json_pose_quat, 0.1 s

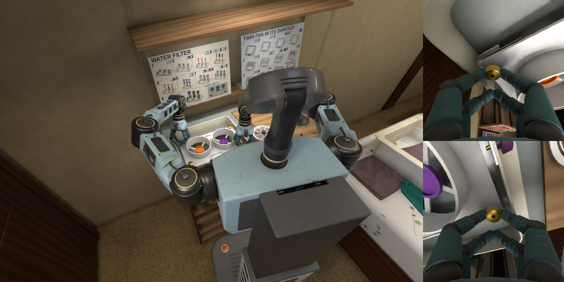R 410 -55 72, -16 3 -99, -18 -98 0, 17, tips 18 -17 130, 19 17 131, -19 6 126, -19 -6 126. L 514 262 75, -34 11 -93, -35 -94 1, 17, tips 19 15 130, 19 -18 131, -19 -6 127, -19 6 127. Base. Camera -240 205 828, 69 -10 -72, -20 -98 -6
{"right": {"position": [0.410, -0.055, 0.072], "rotation": [0.007, -0.993, 0.090, 0.082], "gripper": 0.017, "thumb": [0.018, -0.017, 0.130], "index": [0.019, 0.017, 0.131], "middle": [-0.019, 0.006, 0.126], "ring": [-0.019, -0.006, 0.126]}, "left": {"position": [0.514, 0.262, 0.075], "rotation": [0.026, -0.967, 0.175, 0.181], "gripper": 0.017, "thumb": [0.019, 0.015, 0.130], "index": [0.019, -0.018, 0.131], "middle": [-0.019, -0.006, 0.127], "ring": [-0.019, 0.006, 0.127]}, "base": [0.000, 0.000, 0.000]}

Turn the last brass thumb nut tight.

{"right": {"position": [0.415, -0.047, 0.075], "rotation": [0.066, -0.911, 0.379, 0.146], "gripper": 0.003, "thumb": [0.018, -0.004, 0.125], "index": [0.019, -0.005, 0.121], "middle": [-0.019, -0.002, 0.122], "ring": [-0.019, 0.002, 0.122]}, "left": {"position": [0.518, 0.271, 0.073], "rotation": [0.057, -0.888, 0.441, 0.115], "gripper": 0.003, "thumb": [0.019, 0.004, 0.125], "index": [0.019, 0.002, 0.122], "middle": [-0.019, 0.001, 0.124], "ring": [-0.019, 0.000, 0.124]}}
